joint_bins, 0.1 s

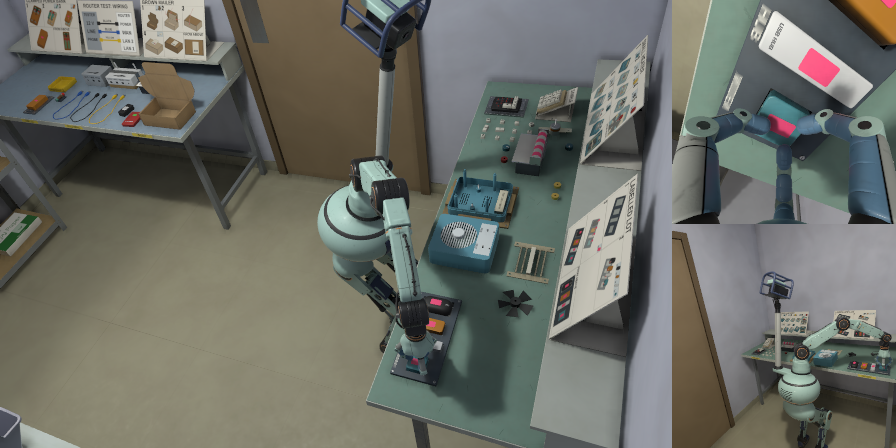R joints 51 48 65 8 61 -65, 373 -499 34, -2 -1 -100, 99 17 -2, 32, tips 0 -25 132, 21 12 133, -21 12 133. Torso joints 196. Base. Camera 849 -1249 1569, -47 53 -71, 85 50 -18

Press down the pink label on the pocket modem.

132 124 137 153 118 110 59 128 128 128 128 128 128 128 128 128 128 128 128 128
